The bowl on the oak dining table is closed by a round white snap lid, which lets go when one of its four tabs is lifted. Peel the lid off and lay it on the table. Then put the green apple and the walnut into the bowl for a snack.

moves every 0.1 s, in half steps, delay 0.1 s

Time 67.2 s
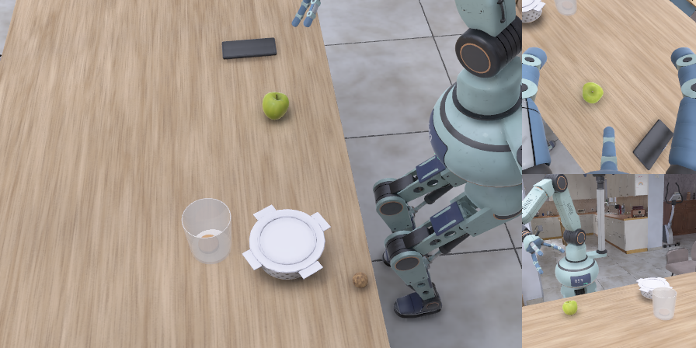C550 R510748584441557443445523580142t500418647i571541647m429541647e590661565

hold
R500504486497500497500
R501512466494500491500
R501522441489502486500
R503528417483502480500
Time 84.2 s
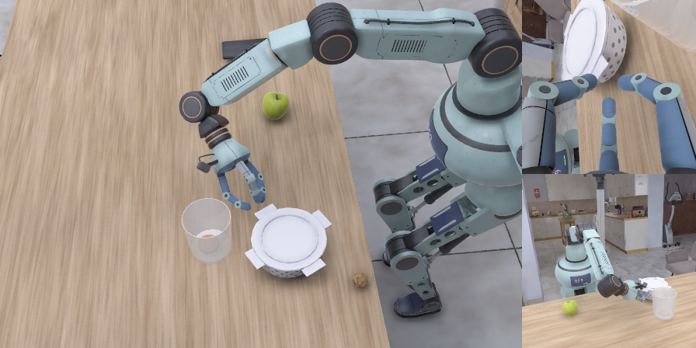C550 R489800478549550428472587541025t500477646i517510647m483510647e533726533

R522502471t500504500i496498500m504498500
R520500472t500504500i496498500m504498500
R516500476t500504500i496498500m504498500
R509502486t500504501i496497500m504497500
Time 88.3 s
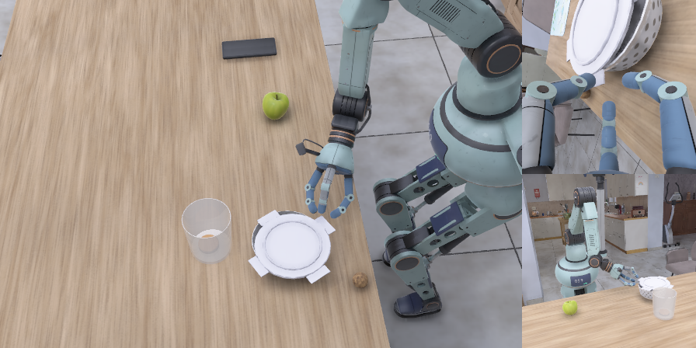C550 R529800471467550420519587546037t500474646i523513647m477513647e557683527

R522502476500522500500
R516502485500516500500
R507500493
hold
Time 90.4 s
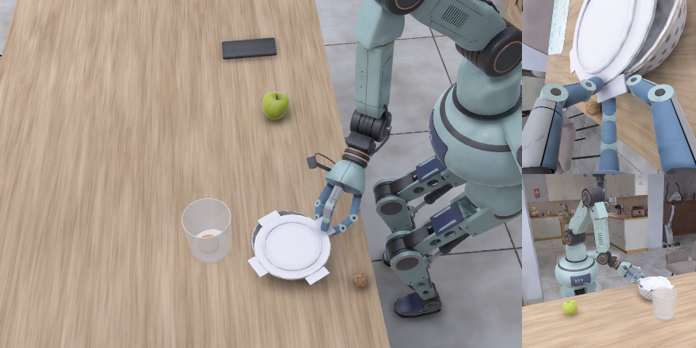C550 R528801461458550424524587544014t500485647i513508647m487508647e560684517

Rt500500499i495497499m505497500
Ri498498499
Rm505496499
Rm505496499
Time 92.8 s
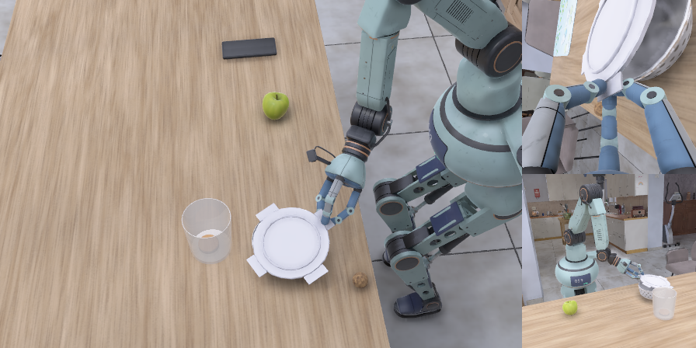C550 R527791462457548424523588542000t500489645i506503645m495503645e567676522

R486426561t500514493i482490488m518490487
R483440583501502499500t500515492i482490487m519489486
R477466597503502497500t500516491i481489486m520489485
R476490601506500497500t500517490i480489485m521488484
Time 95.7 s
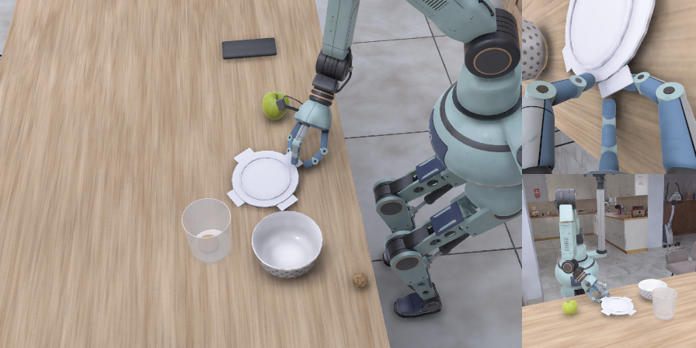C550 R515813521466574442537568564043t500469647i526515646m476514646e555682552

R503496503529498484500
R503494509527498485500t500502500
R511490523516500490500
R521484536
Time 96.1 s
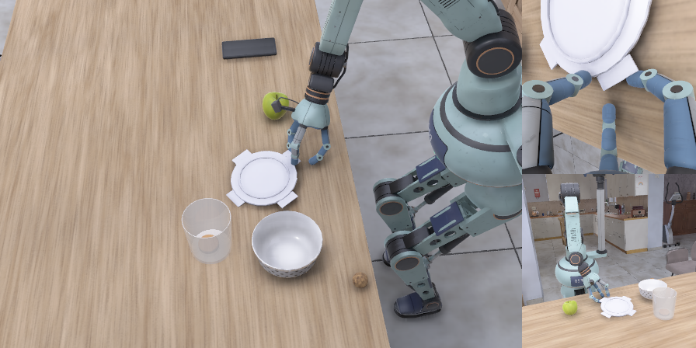C550 R516812524474586455543552574046t500469647i527516647m473515646e561676548

R519482534497500503500
R511484520494500506500
R504490507
hold
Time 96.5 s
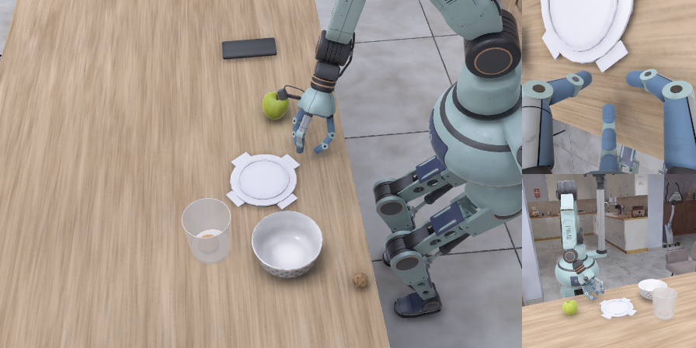C550 R519808529472584453542554573046t500469647i527516647m473515646e564674551

hold
R499496501t500499500i501500500
R497480511497504500500t500487500i511506500m489507501
R495462524496508501500t500475500i521512500m479512501
R491442545496514504500t500476500i521512500m479512500
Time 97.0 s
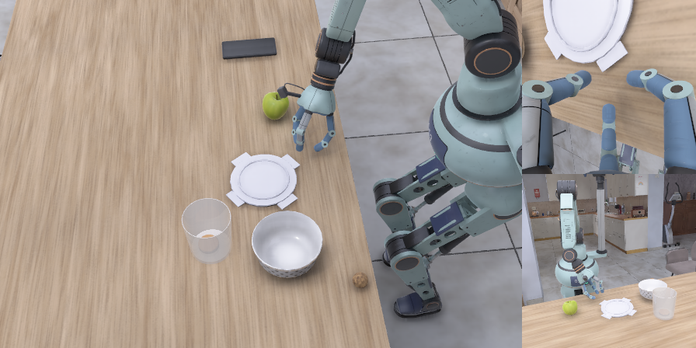C550 R519805530471583453543555571058t500462647i532518647m468518647e568671552

R485434562494520506500
R480444580493528507500
R479466590493532507500
R477488597491534508500
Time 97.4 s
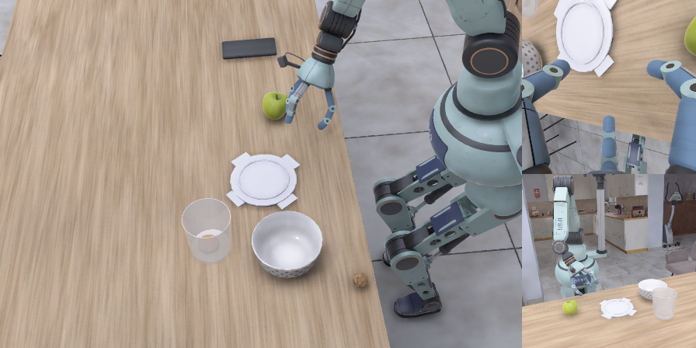C550 R515793545459580455552561560098t500442647i549528647m451528647e576666557

R476504599491534508500
R477516592491530508500
R480522577494526508500
R486522555497520506500
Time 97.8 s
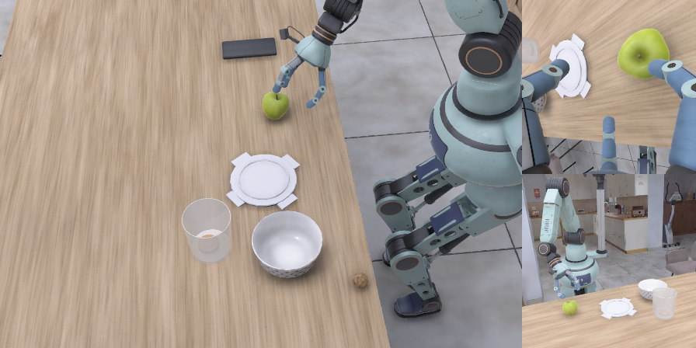C550 R509795568444573462561568541098t500442647i550529647m451528647e572671566

R491516534499512504500
R495508518500506503500
R499502504500502500500
R500500500
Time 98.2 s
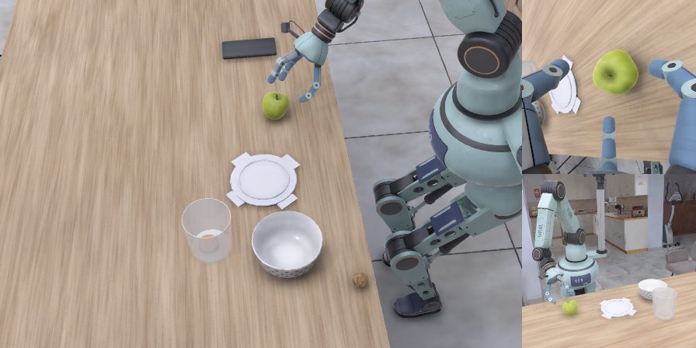C550 R508797573440572464561570537098t500442647i550529647m451528647e570673569

hold
R499502499t500506500i496498500m505498500
R493514493
R486526488m505497500
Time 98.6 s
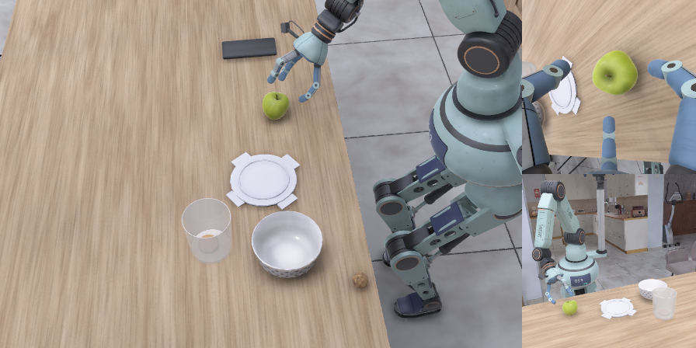C550 R507798572440572464562569537092t500446647i547527647m454527646e569674570

R482536484i496498500m504497500
R479540481i496498500m504497500
R479536484t500502500i496498500m504497500
R479532487t500504500i496497500m504498500
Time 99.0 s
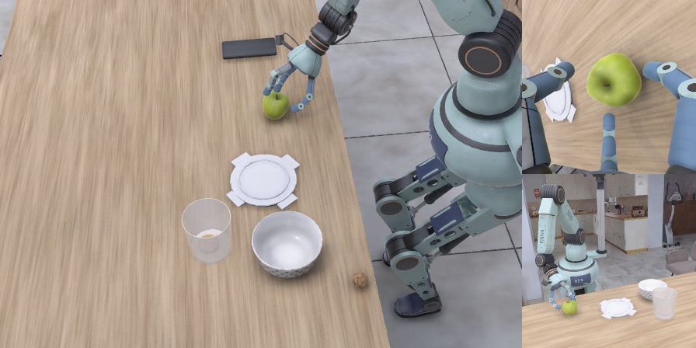C550 R503806569441572464562569537084t500448647i543525647m458524647e563680570

R483526488t500504500i496497500m504498500
R486520491t500505500i496497500m504498500
R493510496t500505500i496498500m504498500
Rt500505500i495498500m504498500
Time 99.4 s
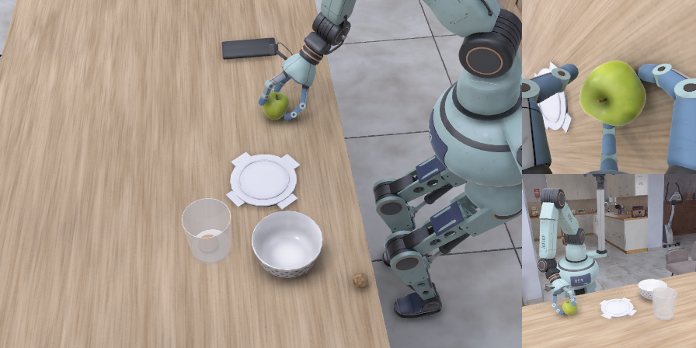C550 R500810567441572464562569537073t500454647i539522647m462522647e559683570

R500500500t500505500i495498500m504498500
Rt500506500i495497500m504497500
Rt500506500i499499500m504497500
Rt500506500m500501500
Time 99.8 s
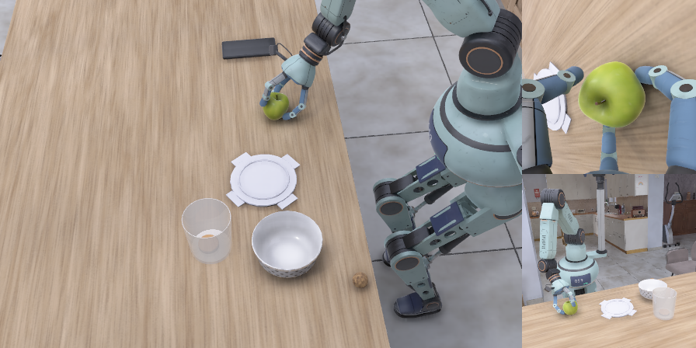C550 R500810567440572464562569537064t500461647i536521647m465520647e559683570

Rt500506500m500501500
Rt500506500
Rt500504499i494497499m506496499
Rt500509497i486491496m514492497
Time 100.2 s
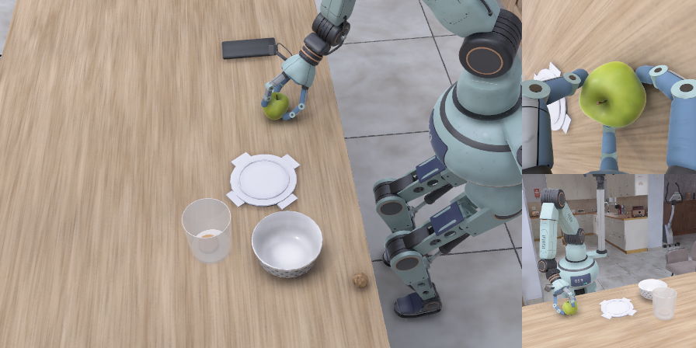C550 R500810567440572464562569537062t500466647i537522647m465520647e559683570

Rt500514495i478487493m521488494
Rt500515495i478486493m521489493
R500496497i478487493
R500476492501496499500
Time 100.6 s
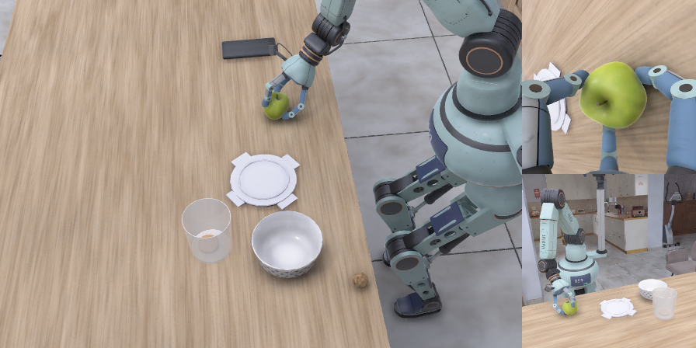C550 R500810567440572464562569537059t500467646i535520647m467519647e559683570

R499452482506488497500
R501428466509482494500
R501412449510476493500
R503418428511474492500
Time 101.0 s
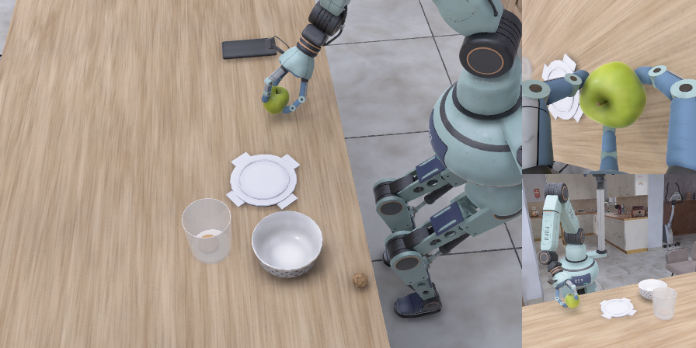C550 R500794557449577461558564550059t500467646i535520647m467519647e568672562

R503438414511474492500
R502462401509478492500
R502480393507480493500
R503492391506480494500
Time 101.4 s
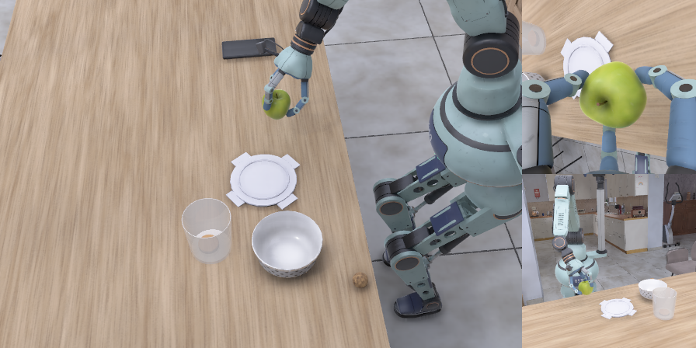C550 R501787538459582460553557562059t500467646i535520647m467519647e576666551

R505498390506480494500
R506500391507482496500
R505498390507482496500m520491493
R503498388506482494500
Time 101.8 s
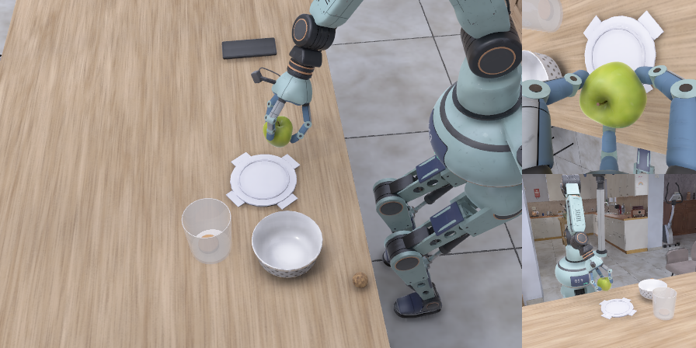C550 R502787514468586459546551572059t500467646i535520647m467519646e576665542

R503500388506482494500
R505500390506482494500
R505498390506482494500
R505498390506484494500
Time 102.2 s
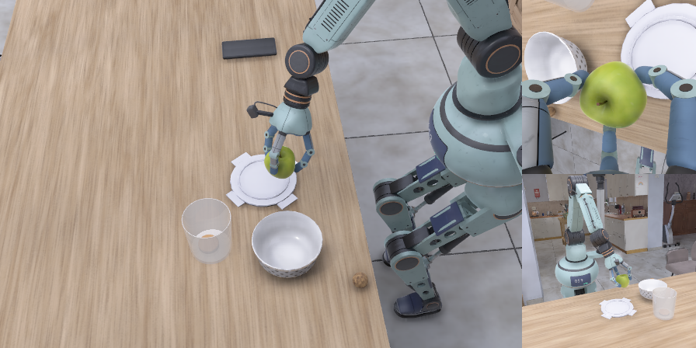C550 R504787489477589460537546581058t500467646i536520647m468520646e573668533

R503498391506484494500i479489493
R503498388506482494500
R503498388507482496500
R503500397507484496500
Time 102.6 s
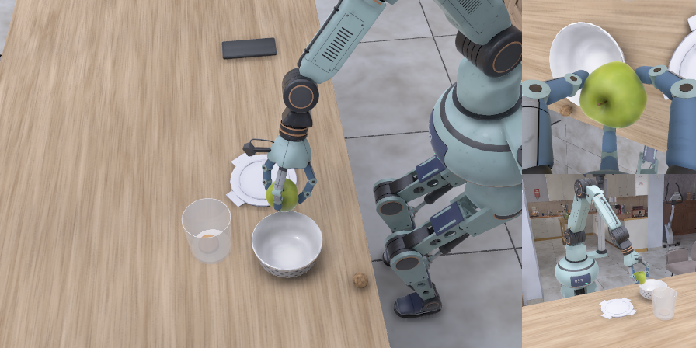C550 R505787462487592464527538588059t500467646i536520647m468520646e570673522

R503500414504486496500
R504498435503490497500
R502498459501494499500
R500500477
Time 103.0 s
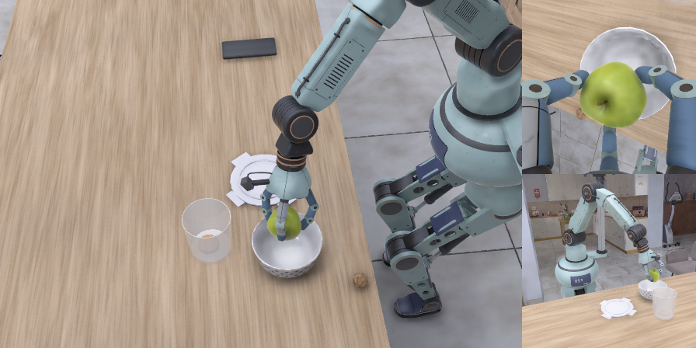C550 R505787450491594466522535591059t500467646i536520647m468520646e567678514

hold
hold
hold
hold
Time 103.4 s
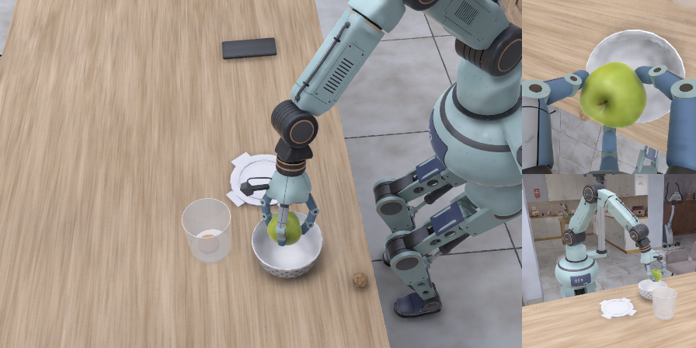C550 R505787449491593465522536591059t500467646i536520647m468520646e567679514

R500520500
R499546501
R499566501
R499572501
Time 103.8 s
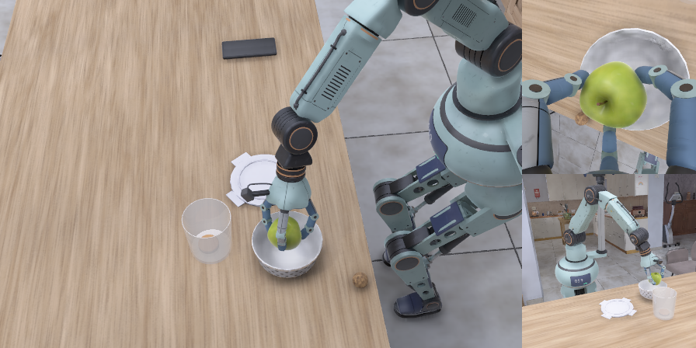C550 R505796449491593465522536591059t500467646i536520647m468520646e564682512

R500566500
R500552500
R500538500
R500526500
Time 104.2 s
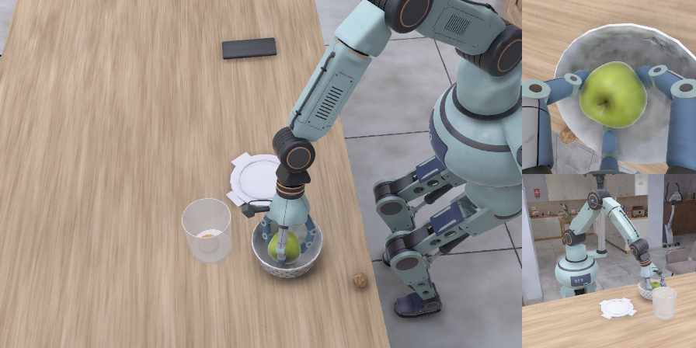C550 R505808449491593465522536591059t500467646i536520647m468520646e559689509

R500514500i478489493m520491493
R501508501
hold
hold
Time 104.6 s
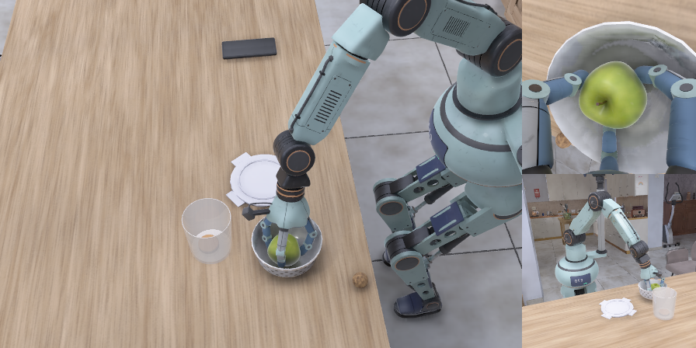C550 R505809450491593465522536591058t500467646i536520646m468519646e559689509

R500500500500500500500
hold
hold
hold
R500500500
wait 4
Rt501513496i478490494m519492495
hold
hold
R500500500
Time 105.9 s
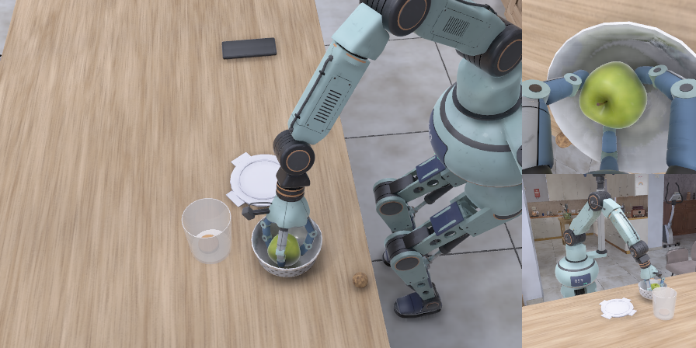C550 R505809450491593465522536591058t500467646i535520646m468519646e559689509

Rt501507498i487494497m511495497
Rt500501500i499499500m501499500
Rt500498500i502501500m498501500
Rt500496500i503502500m497502500
Rt500488500i507504500m493504500
Ri507504500m493504500
Rm496502500
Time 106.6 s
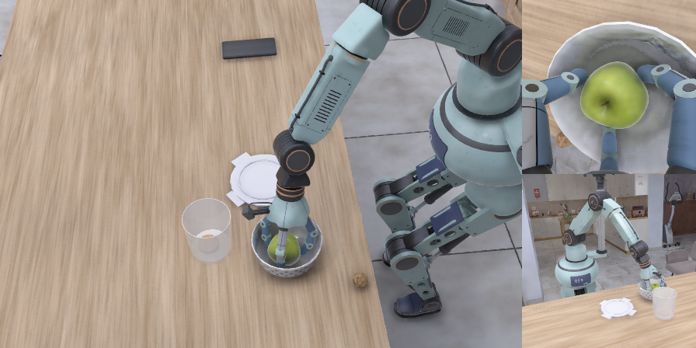C550 R505809450491593465522536591071t500459647i540523647m463522646e559689509

Ri504503499
R500502500t500496500
R501506499i503503499
R501508499t500495500
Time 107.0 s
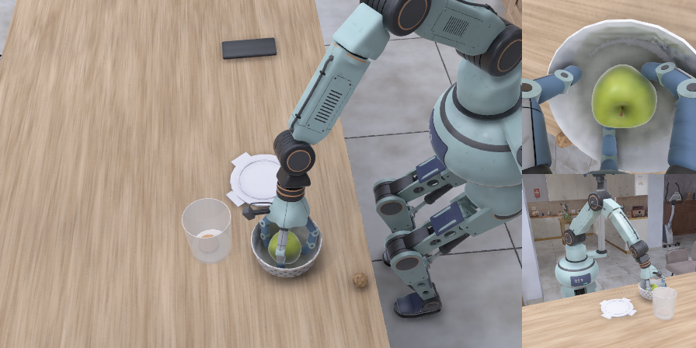C550 R505809449491593465522536591077t500457646i544525646m460523646e559689509

R500506500500500497500t500494501
R500496500
R500476500t500493501
R500452500t500493501i501502500
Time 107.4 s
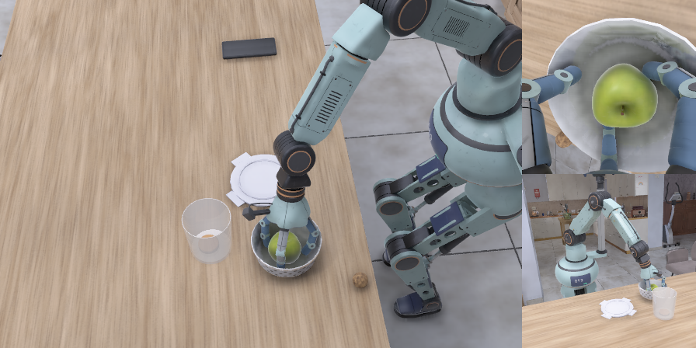C550 R505807450492594466522535591080t500454647i546526646m460523646e560688509

R500436503i498499500
R500438503t500501500i495497500
R499452501t500503499i494496500
R500472500t500504499
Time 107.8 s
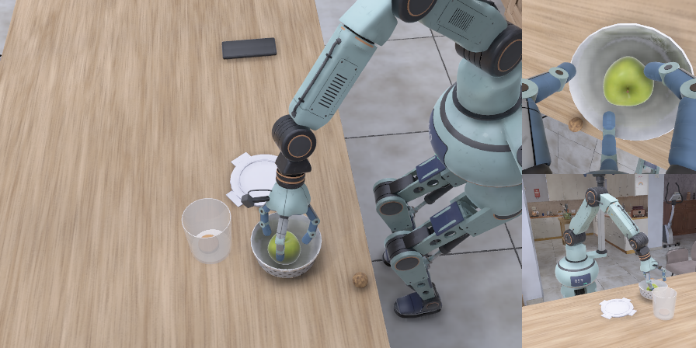C550 R505795450491593465522536591081t500451647i543525646m460523646e564682512

R500488500
Rt500501500
hold
hold
R517492497493496501500t500505500i496497500m504497500
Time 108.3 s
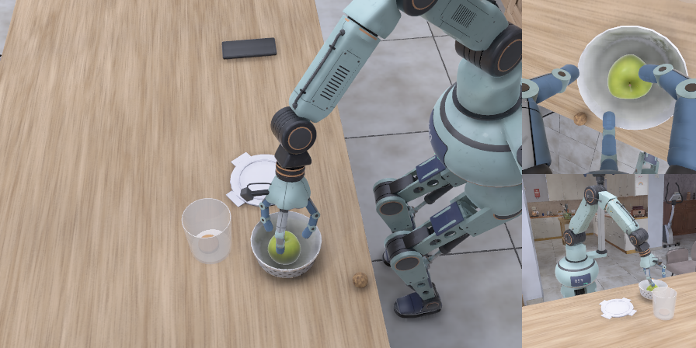C550 R505793450492593465522536591076t500454646i540523646m460523646e565681513

R540482495487492501500
R564478491479488501500t500501500i499499500m501499500
R581480489472484502500t500505499i493496499m507496499
R591490487469482502500t500501500i499500500m501500500
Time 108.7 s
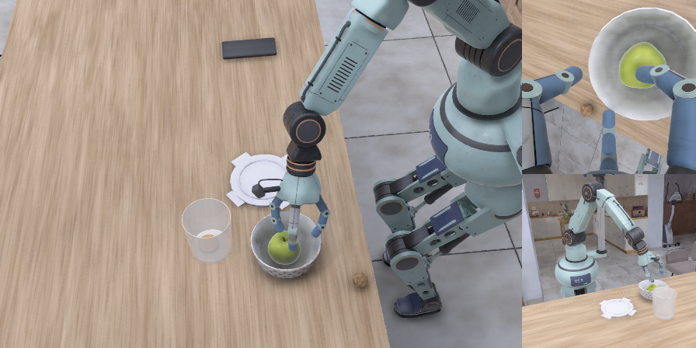C550 R515789448493588454516547587069t500457646i537521646m463521646e571674517

R595502486469480502500t500507499i492496499m508496499
R589522486469480502500t500499501i502501501m499501501
R581540486470484501500i502501501
R564550488476488501500
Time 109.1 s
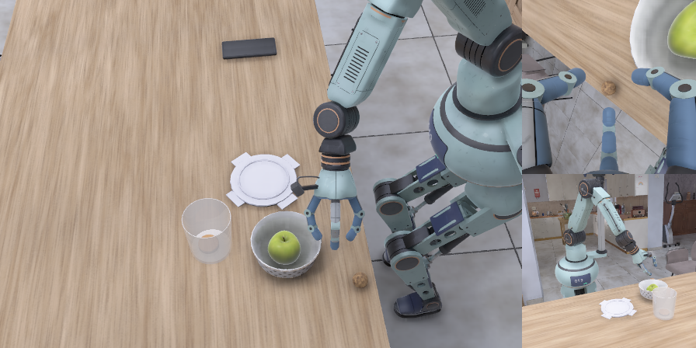C550 R535791445499576435503565576061t500461646i533519646m467519646e572673517

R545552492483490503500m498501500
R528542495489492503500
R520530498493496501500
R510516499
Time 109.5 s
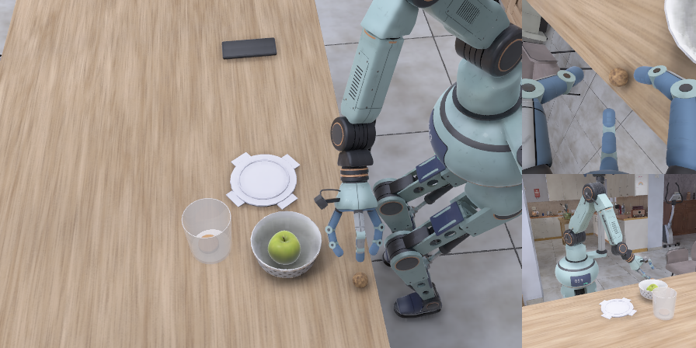C550 R544801443502568427497573568066t500459647i535520647m465520647e567679513

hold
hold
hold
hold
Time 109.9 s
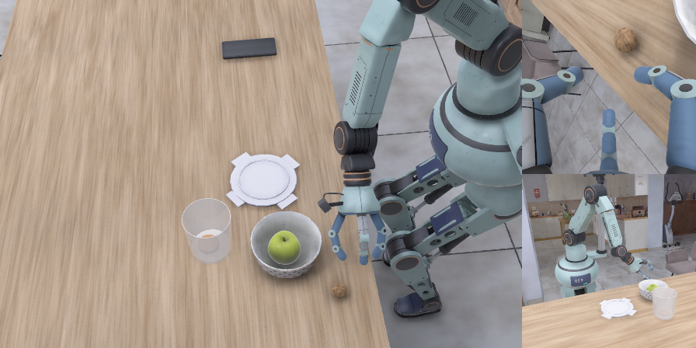C550 R545802443503567426497574567066t500459647i535520647m464521647e566680513

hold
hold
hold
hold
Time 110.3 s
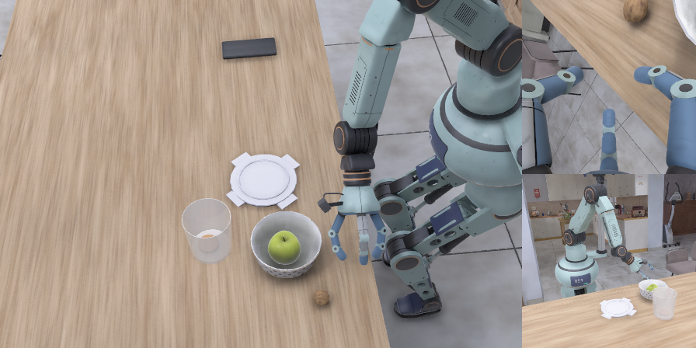C550 R545802443503567426497574567066t500459647i535520647m464521647e566680513

R483500491
R466500482
R452502477
R448502475
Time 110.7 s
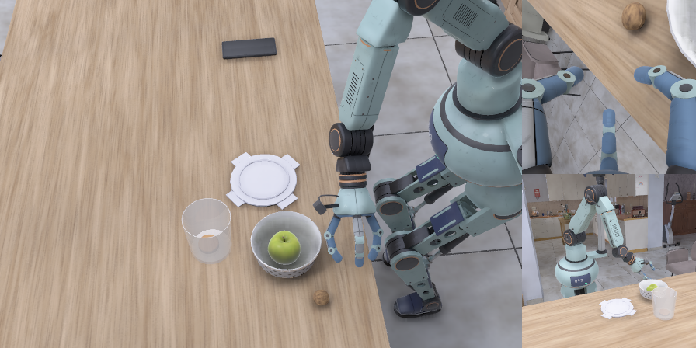C550 R540802440503567426497574567066t500459647i536520647m464521647e564682512

R458500479
R469500485499500499500
R485500493
Ri501501500
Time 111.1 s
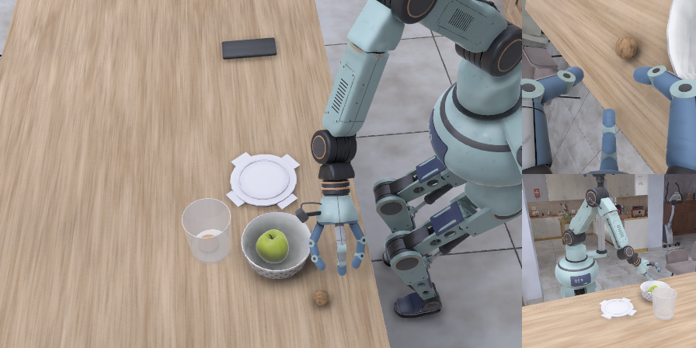C550 R532802436503567426497574567066t500459647i535520647m464521647e562684511

hold
R500502500i501502500
hold
hold
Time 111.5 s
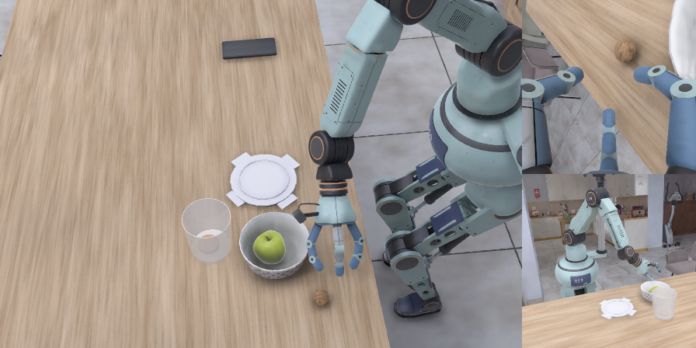C550 R532802436503567426497574567066t500459647i535520647m464521647e562684511

Ri501502499
hold
hold
hold
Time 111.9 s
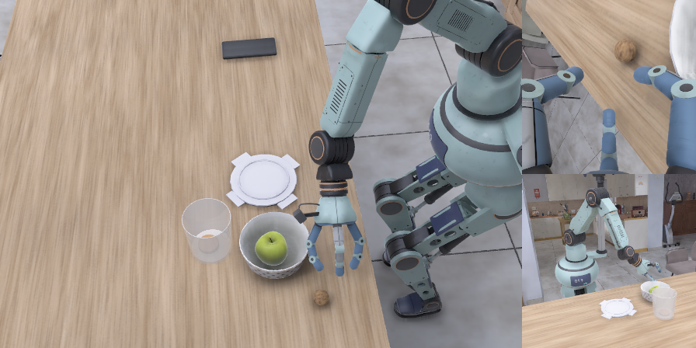C550 R532802436503567426497574567066t500459647i535520646m464521647e562684511

hold
hold
R487502496i502503501
R473502490
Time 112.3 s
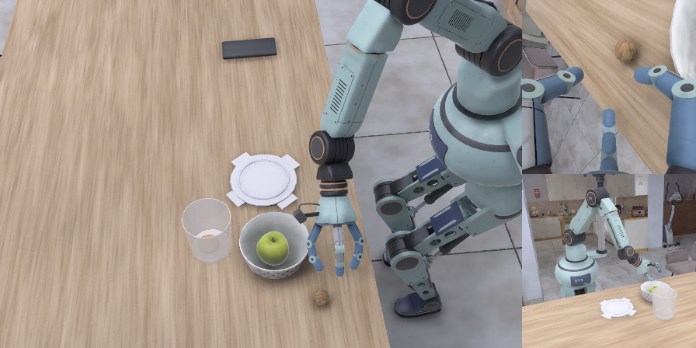C550 R532802436503567426497574567066t500459647i535520646m464521647e562685511

R465502487
R462502487i501501500
R466502488
R478502491
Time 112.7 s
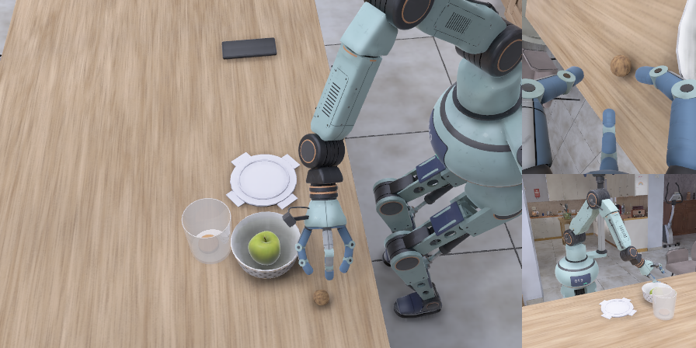C550 R525802433502567426497574567067t500459647i536522647m464521647e560688510

R487502496
Ri501500500
hold
hold
